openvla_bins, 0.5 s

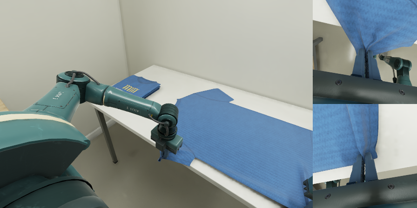R 459 319 410, 0 80 60, 80 36 -48, 4. L 35 202 563, -1 80 60, 80 37 -48, 4. Base. Head 37 37. Camera 1336, 0 -80 -61

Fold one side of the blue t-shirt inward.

104 146 102 128 128 128 13 106 145 104 128 128 128 0 128 128 128 128 128
